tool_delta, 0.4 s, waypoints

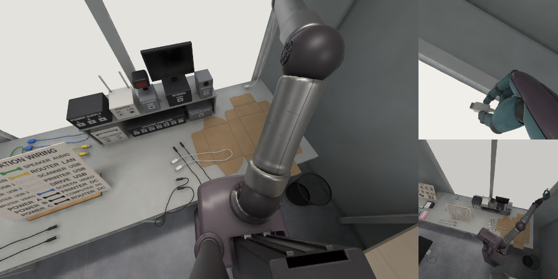R 279 145 847, -33 -22 92, 94 0 34, 5, tips 15 33 124, 16 60 125, 7 45 63, -10 43 56, -22 42 51. Base. Head -6 61. Camera 751, 0 87 49, 100 0 0

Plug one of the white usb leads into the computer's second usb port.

R582442451521506506495t501512496i502489497m500500500r500500500l501499501 B500500500
